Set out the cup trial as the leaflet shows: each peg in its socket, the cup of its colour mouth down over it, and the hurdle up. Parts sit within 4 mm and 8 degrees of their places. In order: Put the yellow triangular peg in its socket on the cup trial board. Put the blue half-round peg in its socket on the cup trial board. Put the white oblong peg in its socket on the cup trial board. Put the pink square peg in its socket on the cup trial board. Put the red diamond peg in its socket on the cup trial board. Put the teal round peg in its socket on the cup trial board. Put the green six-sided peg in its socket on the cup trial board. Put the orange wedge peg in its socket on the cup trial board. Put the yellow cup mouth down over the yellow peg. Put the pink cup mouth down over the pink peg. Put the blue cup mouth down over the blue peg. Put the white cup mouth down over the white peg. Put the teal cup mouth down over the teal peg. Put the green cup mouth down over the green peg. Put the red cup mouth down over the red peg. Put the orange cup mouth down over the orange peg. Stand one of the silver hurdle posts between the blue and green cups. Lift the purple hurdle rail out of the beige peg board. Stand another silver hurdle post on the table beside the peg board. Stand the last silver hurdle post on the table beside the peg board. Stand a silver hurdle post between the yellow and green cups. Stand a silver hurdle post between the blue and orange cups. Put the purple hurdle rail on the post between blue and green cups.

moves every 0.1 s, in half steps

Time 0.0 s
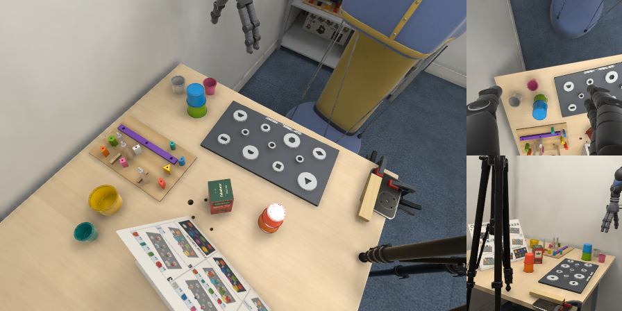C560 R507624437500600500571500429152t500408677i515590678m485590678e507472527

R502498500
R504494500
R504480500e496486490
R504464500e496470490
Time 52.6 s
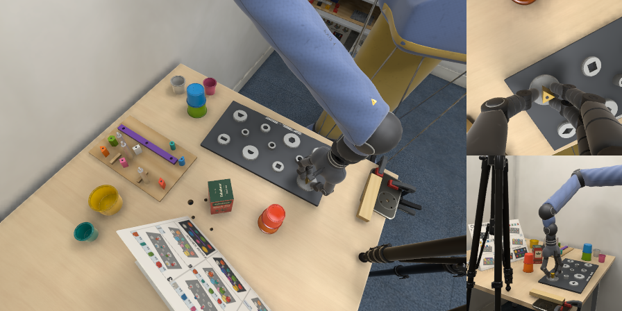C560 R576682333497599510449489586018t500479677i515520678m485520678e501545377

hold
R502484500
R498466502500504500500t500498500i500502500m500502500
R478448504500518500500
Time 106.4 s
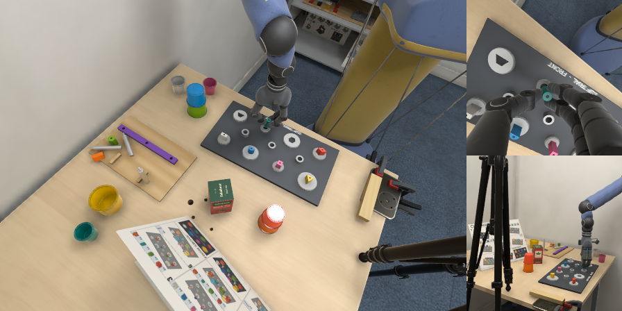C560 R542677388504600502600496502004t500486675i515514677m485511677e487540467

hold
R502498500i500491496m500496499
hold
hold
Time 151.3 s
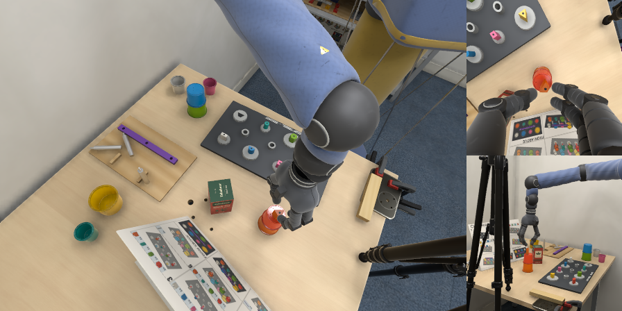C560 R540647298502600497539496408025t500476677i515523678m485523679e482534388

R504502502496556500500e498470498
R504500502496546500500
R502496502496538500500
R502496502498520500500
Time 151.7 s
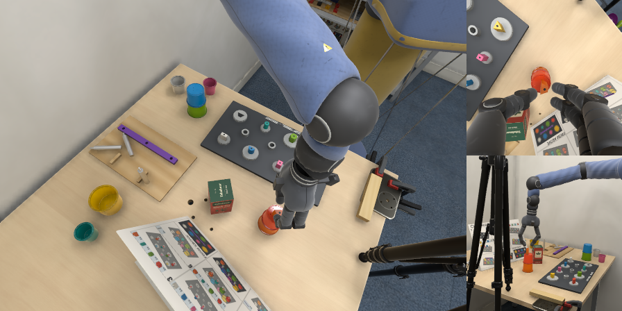C560 R540648297500600493505493400025t500476677i515523678m485523679e482531388

R502498502500510500500
R502498502
hold
hold
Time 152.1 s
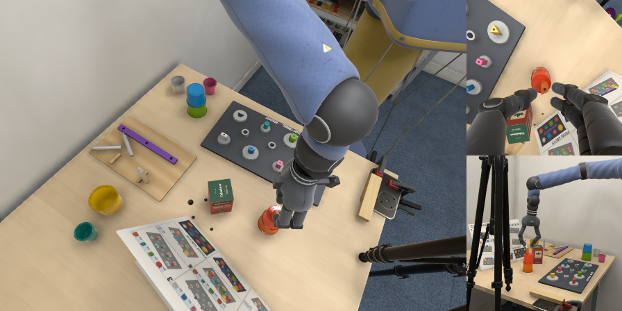C560 R540648298500600493500493400025t500476677i515523678m485523679e482531388

hold
hold
R502508502
R502522502500502500500t500505500i500496500m500495500
R504528502t500506500i500495500m500494500
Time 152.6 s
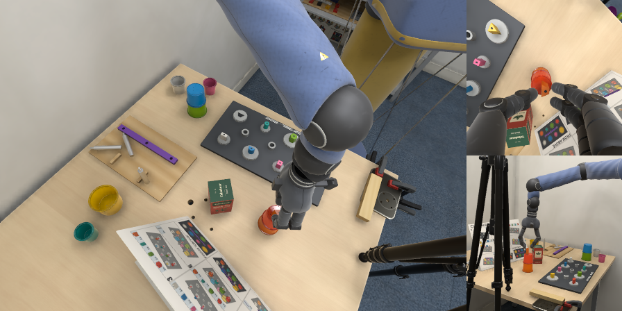C560 R540651298500600494500494400021t500478677i515521678m485521679e482532387

R504528502498502500500i500495500m500494500
R502522504t500506500i500495500m500494500
R502510502t500505500i500495500m500494500
R502502502t500506500i500495500m500494500
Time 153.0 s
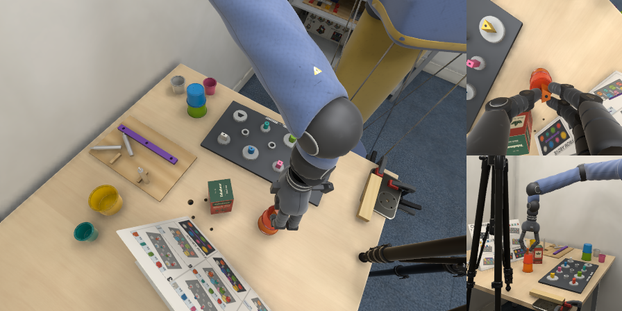C560 R541656298500600493499493400008t500484677i515516678m485514679e483534386

Rt500506500i500495500m500494500
Rt500500499i500494500m500493499
Rt500499499i500494499
Ri500493499
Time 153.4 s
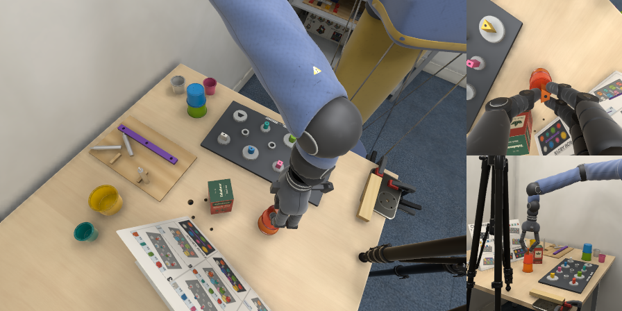C560 R540656298500600493499493400005t500483677i515512679m485510679e483534387

Rt500506498i500497498m500496498
Rt500511497i500495498m500494497
Rt500514495i500493496m500491496
Rt500513495i500492496
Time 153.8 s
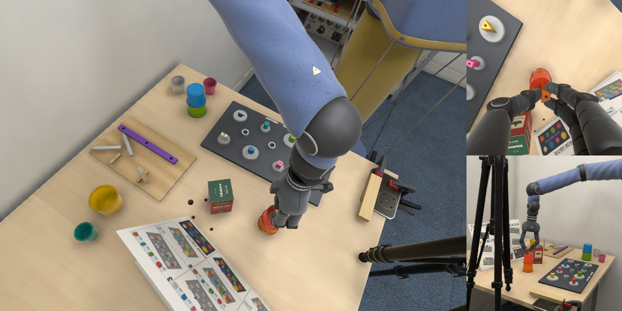C560 R540656298500600493499493400002t500486677i515511678m485510679e483534387

hold
hold
R502488498
R500478496e500488498
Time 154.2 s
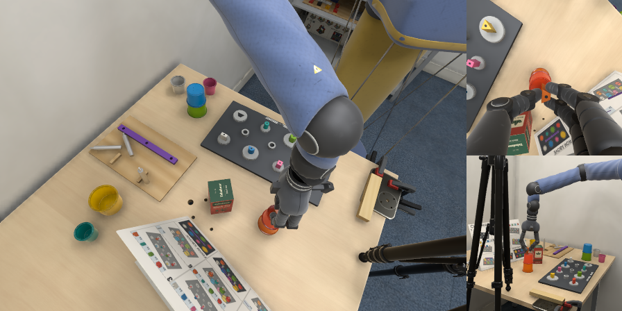C560 R540655297500600493499493400002t500486677i515511678m485510679e483534387

R500474500
R500472508
R495472540500506500500
R488476578500510502500
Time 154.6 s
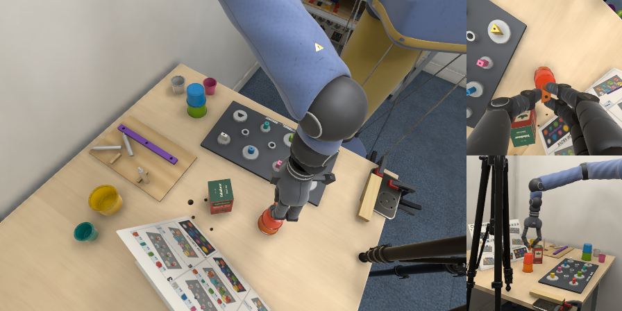C560 R539650303500600493496493400002t500486677i515511678m485510679e481531391

R480494606500514502500
R478512616502516500500
R476522618502514500500
R478524616500514500500
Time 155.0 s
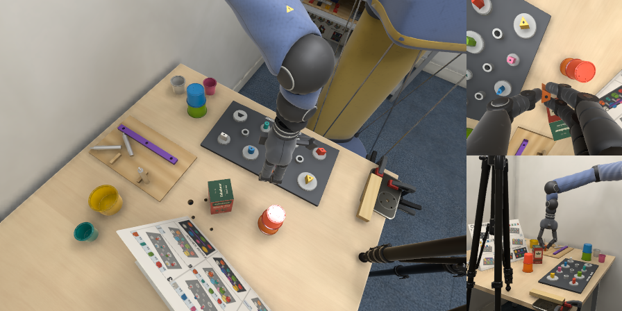C560 R534653329498600493485493401002t500486677i515511678m485510679e476533414

R480526616502516500500
R478526620502516500500
R476524618500516500500
R476524620500516498500
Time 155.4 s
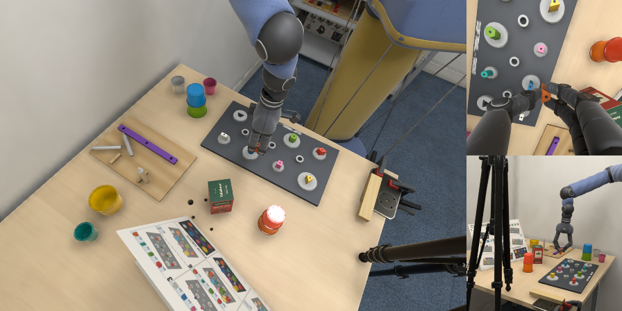C560 R528659355497600493473493404002t500486677i515511678m485510679e474533439

R478524620502514498500e513492628
R478524618502514500500e518498626
R478524618500516500500e527488630
R478526618500516500500e531482627
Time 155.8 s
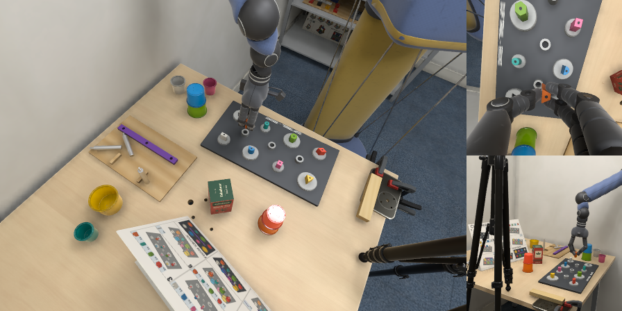C560 R523665381497600494461493408002t500486677i515511678m485510679e478531467

R480530610500514500500e534484615
R480534600500512500500e534486601
R485536574500510500500e525490568
R493532544500506500500e513498534
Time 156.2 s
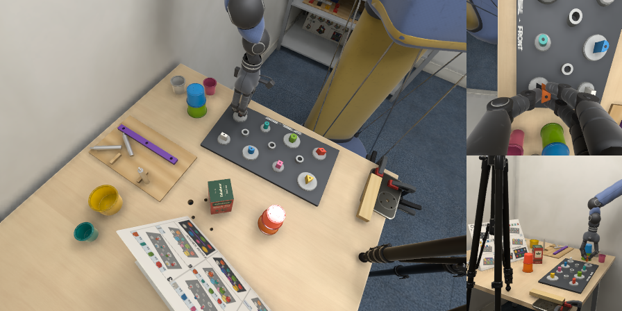C560 R519673401496600494454493412002t500486677i515511678m485510679e484528488

R496524522e504500512
R500512506e498504502
R502506500
R502502500
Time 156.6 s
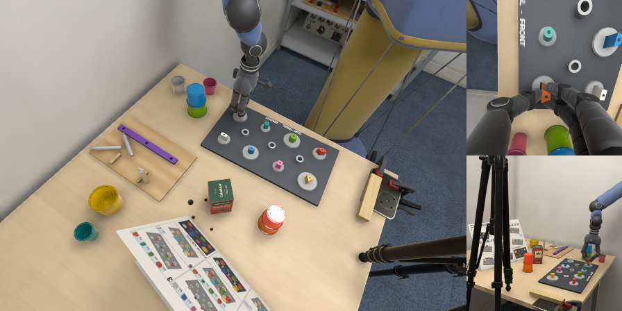C560 R518677402496600494453493412002t500486677i515511678m485510679e485528489

hold
R502498500
hold
hold
R502498500
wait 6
R502498498
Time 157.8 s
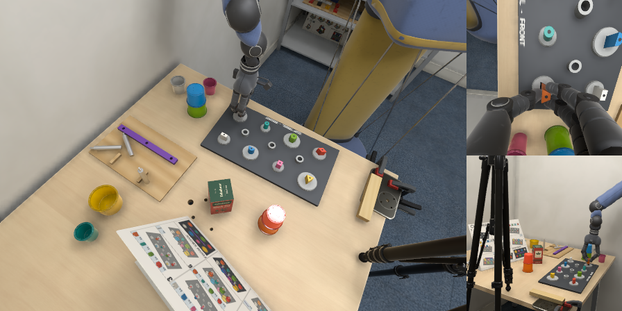C560 R518677402496600494453493412002t500486677i515511678m485510679e485528489

hold
hold
hold
R502500502500502502500
R502504504502504502500
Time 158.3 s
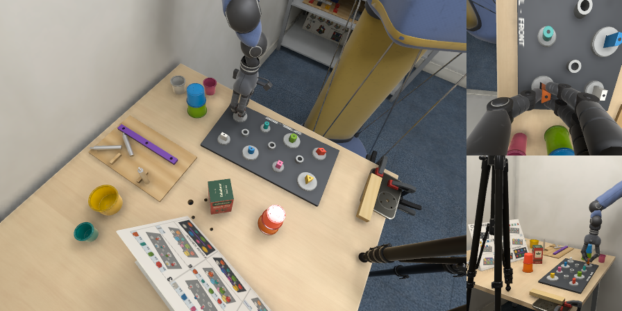C560 R518677402496600495453493412002t500486677i515511678m485510679e485528488

R502506502502502502500
R502508500
R502508500
R500508502
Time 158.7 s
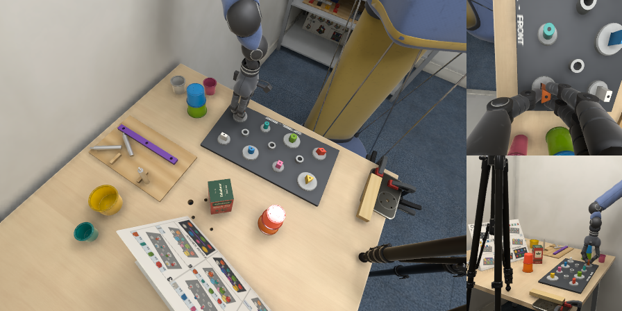C560 R518679402495600496452494412002t500486677i515511678m485510679e484529485

R500508502
R502494500
hold
hold
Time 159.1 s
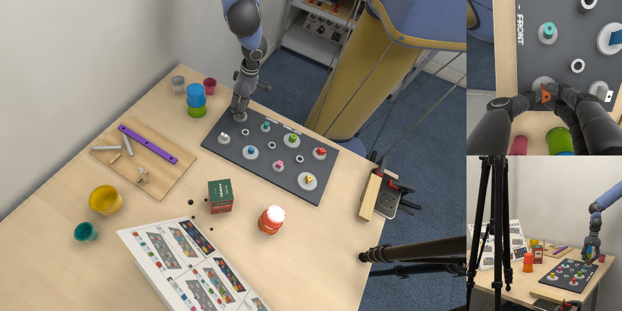C560 R518679403495600495452494412002t500486677i515511678m485510679e484529485

hold
hold
hold
R502496500500502502500
R502494502500504504500
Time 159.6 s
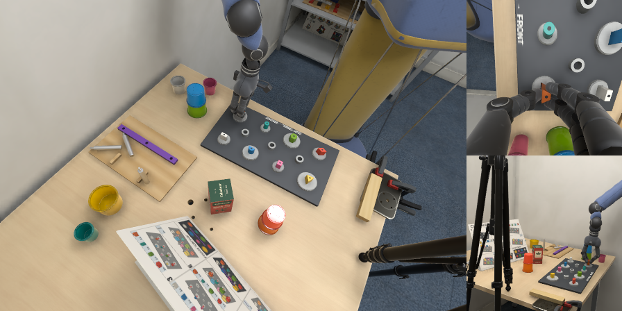C560 R518679403494600496451493413002t500486677i515511678m485510679e484529485

R502496502500504506500
R502502500
R502506500
R500510502
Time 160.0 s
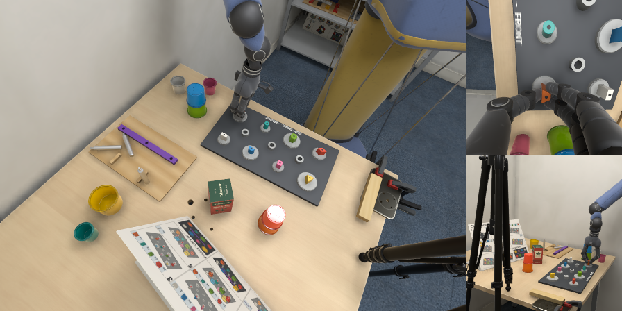C560 R518680403492600496450492414002t500486677i515511678m485510679e483529484

R500494500
hold
hold
hold
hold
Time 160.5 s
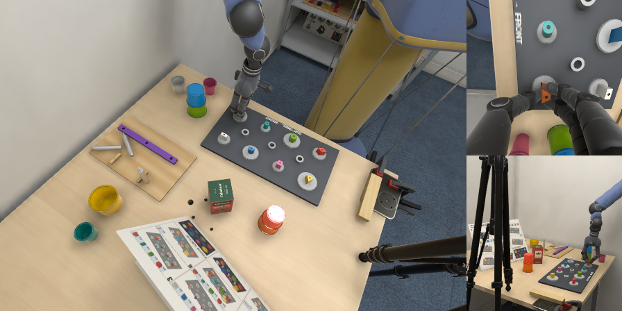C560 R518679403492600496450492414002t500486677i515511678m485510679e483528484

hold
R502498500502500502500
R502494502504498504500
R502496500
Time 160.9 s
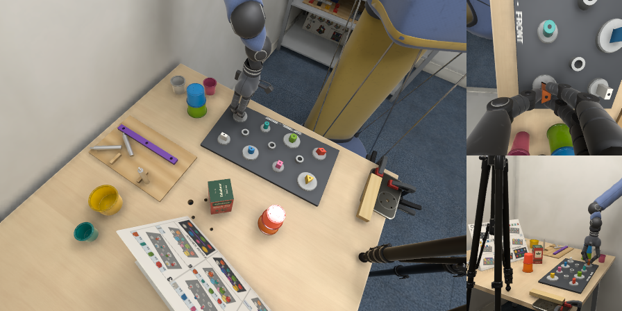C560 R518679403491600497451493413002t500486677i515511678m485510679e482528482

R502502500502500502500
R502506500
R502510500
R502496500
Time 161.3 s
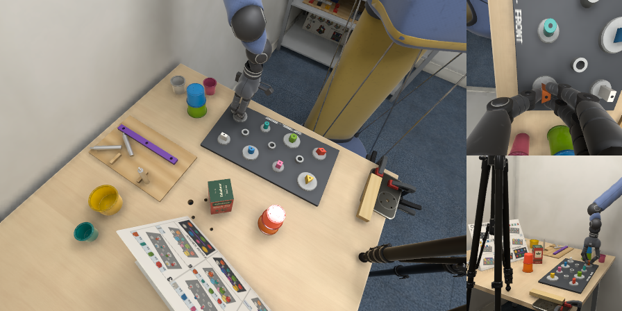C560 R518681403490599498451493413002t500486677i515511678m485510679e481529479

hold
hold
hold
hold
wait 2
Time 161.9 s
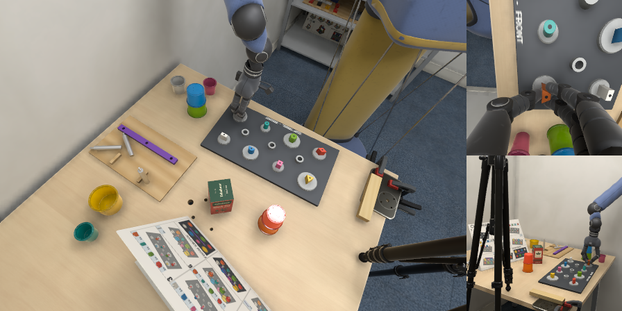C560 R518680403490599498451493413002t500486677i515511678m485510679e482528480

R500494500502498504500
R498492500
R500498500502500502500
R502506502
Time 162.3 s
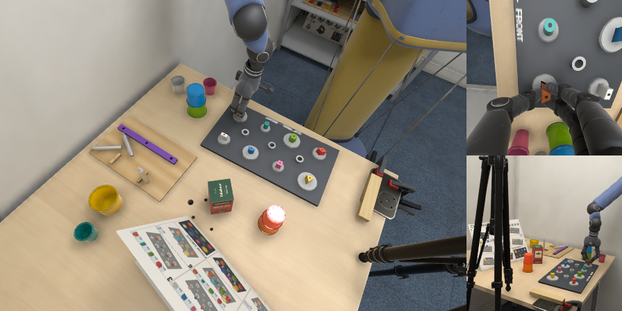C560 R518679403489599499452494413002t500486677i515511678m485510679e481528478

R502498500
R500496500
hold
hold
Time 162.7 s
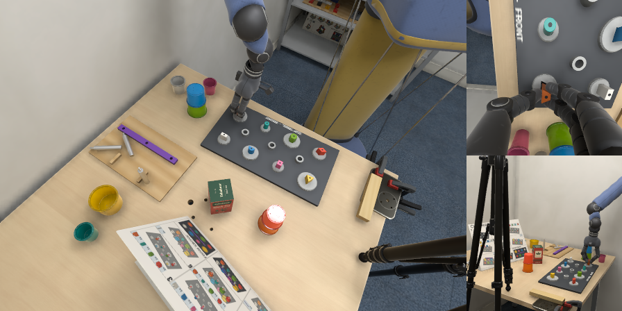C560 R518679403488599499452494413002t500486677i515511677m485510678e481528478

hold
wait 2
R504496500498498496500
R504492500498496490500
R502496500498496492500
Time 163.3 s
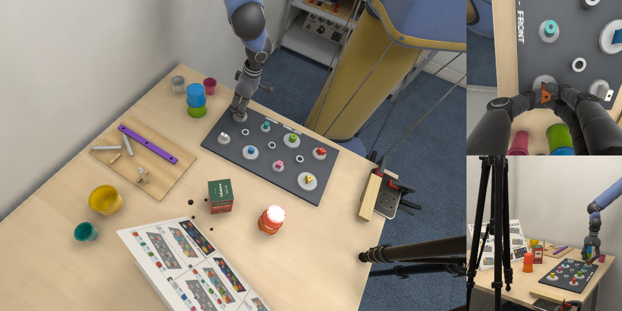C560 R518679403492600498453495412002t500486677i515511677m485510678e482528481

R502504500498498496500
R502508502
R502508500
R502508500
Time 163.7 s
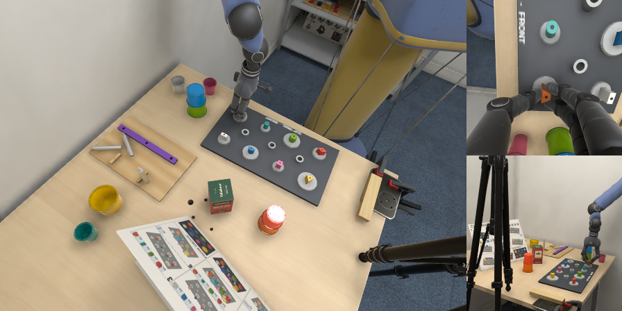C560 R518680403494600497454495412002t500486677i515511677m485510678e482528481

R502508500
R502508500
R502496500
hold
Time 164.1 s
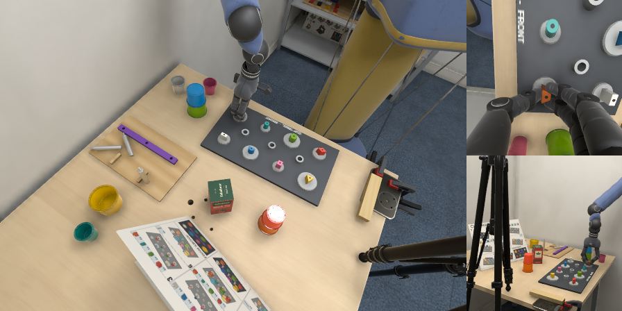C560 R518681403494600497454495412002t500486677i515511677m485510678e482528480

hold
hold
R502498500
hold
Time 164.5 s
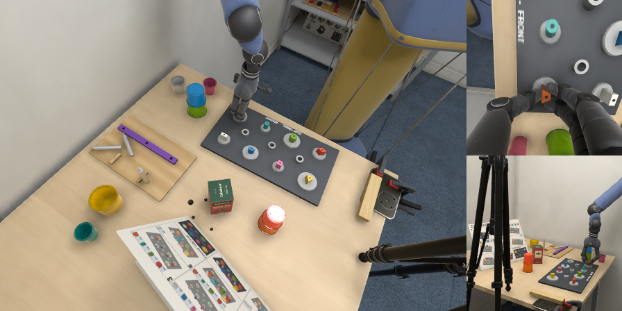C560 R518682403494600497454495412002t500486677i515511677m485510678e482528480

hold
Rt500510496i500493498m500493497
R502496500t500505498i500497499m500498498
Rt500495499i500506500m500508499
R502496500t500493500i500507500m500509499
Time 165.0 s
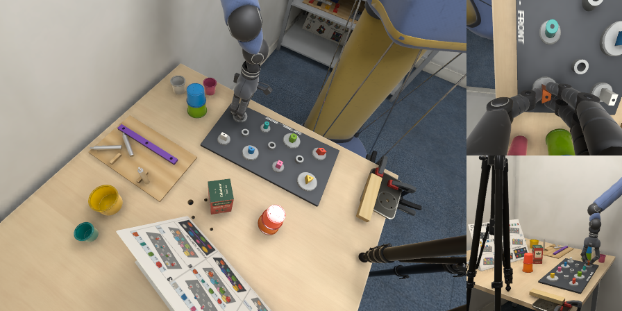C560 R518681403494600497454495412004t500485676i515513678m485512678e482528480

Rt500493500i500508500m500509500
hold
Rt500499500i500502500m500502500
hold
Ri500499500m500499500
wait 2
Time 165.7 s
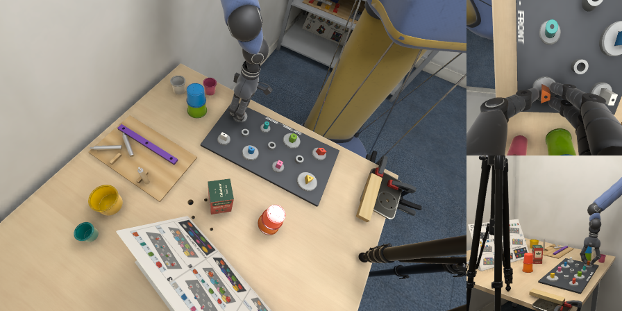C560 R518681403494600497454495412018t500479676i515519678m485519678e482528480

R502484502
R500464500t500495500i500505500m500505500
R500436490500498502500t500487500i500513500m500514500
R495414474502496504500t500479500i500521500m500521500e508494520
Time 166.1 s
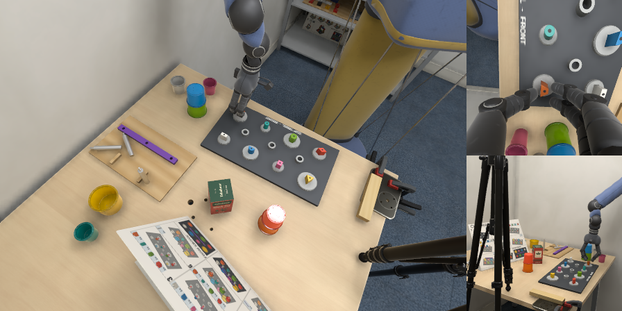C560 R518673402493600497454494411027t500474676i515524678m485524678e483525484

R485420442504494506500t500475500i500526500m500526500
R474438408506492510500t500473500i500528500m500527500
R468460389510490512500m500520500e462522375
R466474381510490514500e463526361
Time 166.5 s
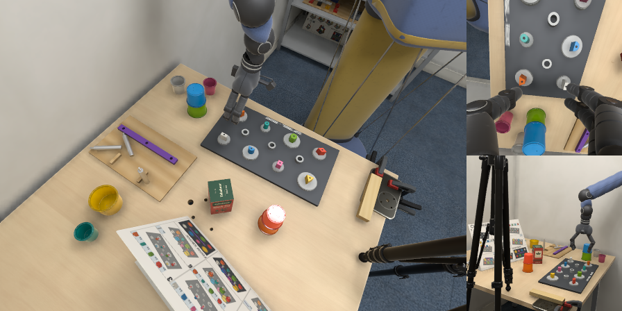C560 R512660385488599500460495408088t500444677i515554678m485554678e479528471

R464482379508490514500e471524357
R462488383506488516500
R456490389506488516500
R450488391506488516500
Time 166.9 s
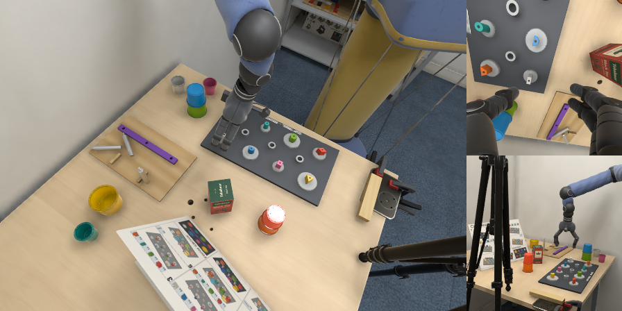C560 R503657359478597504468497405095t500441677i515558678m485558678e474532442

R440492395506488518500
R430492401504488518500
R422490410504486518500
R414490420504486518500
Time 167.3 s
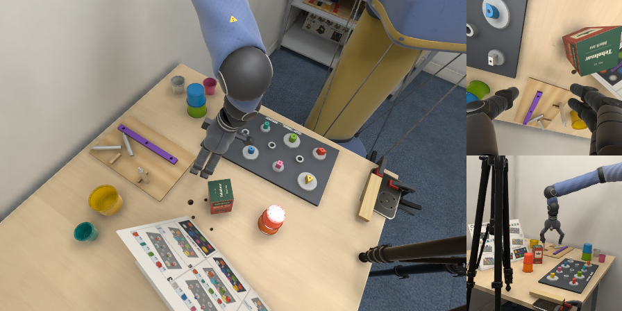C560 R487655337467594506478498403095t500441677i515558678m485558678e475535422

R405490428502488520500e507504444
R401490438502488520500e505500458
R395488446500486518500e505500472
R387490454500486518500
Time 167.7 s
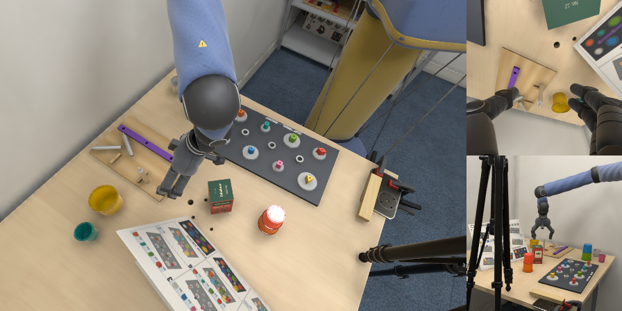C560 R464654323455589505487500401095t500440677i515558678m485558678e476535413

R383490464500488518500
R381492472500488518500
R381498474500488518500
R386506478498488518500
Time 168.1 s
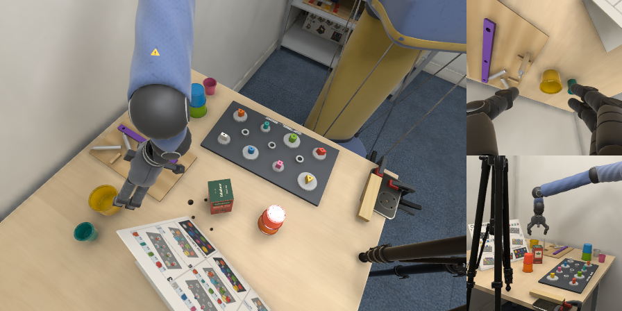C560 R438654315445584503495501400095t500440677i515558678m485558678e476536411

R396522480498488516500
R408538484498490514500
R440544489498494510500e505516474
R472542497498496506500e506512476
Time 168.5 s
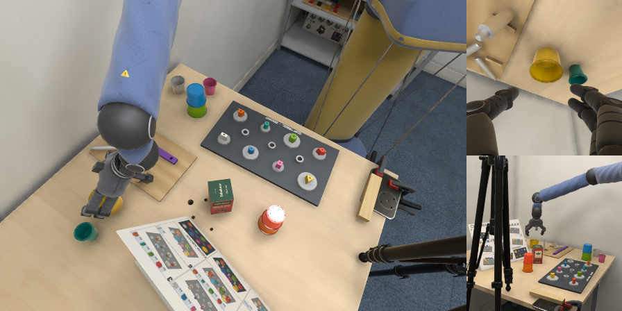C560 R418662311438579500501501400095t500440677i515558678m485558678e477539407

R490530500e504508482
R500518502
R502506502498498502500
hold
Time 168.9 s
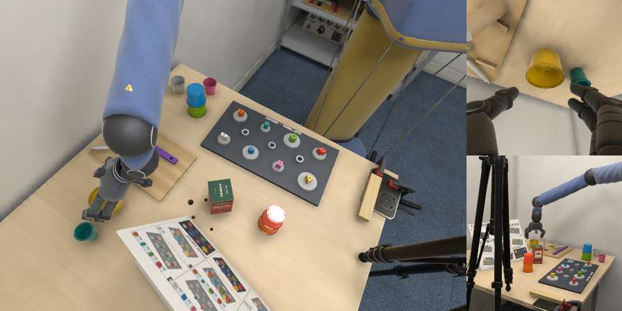C560 R416667311437578499502501400095t500440677i515558678m485558678e478540405

hold
R502496500
hold
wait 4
R502494504
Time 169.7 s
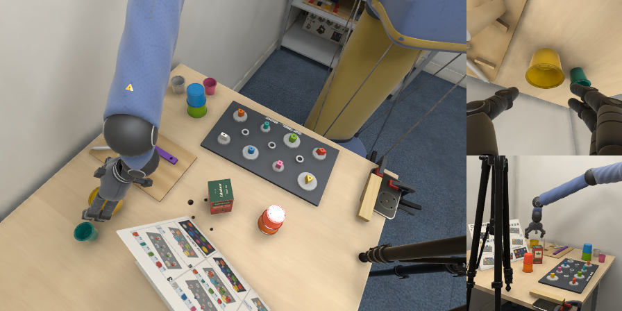C560 R416667311437578498503500400095t500440677i515558678m485558678e478540405

hold
hold
hold
R504506502
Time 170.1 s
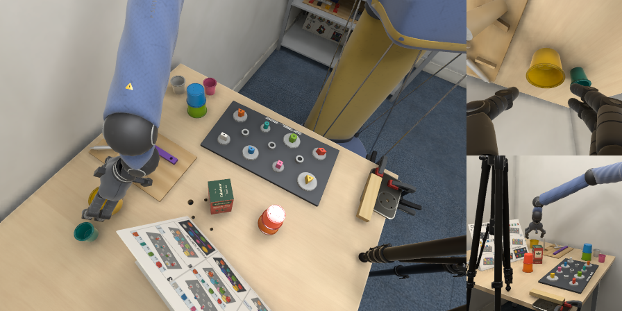C560 R416667311437578498503500400095t500440677i515558678m485558678e478540405

R506518504
R506534504
R504546504t500505500i500495500m500496500
R502546504t500506500m500495500
